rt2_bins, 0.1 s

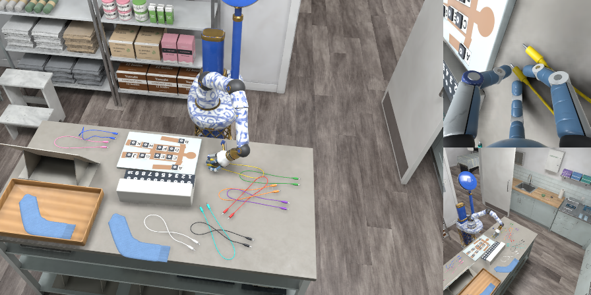R 502 89 20, -9 -70 -71, 8 70 -71, 21, tips 0 -19 146, 16 10 147, -16 9 147. Base. Camera 1863 322 1796, -64 -8 -76, -14 99 1

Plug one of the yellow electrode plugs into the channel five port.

0 128 128 126 128 128 128 235 128 129 128 127 127 128 129 127 128 128 128 128
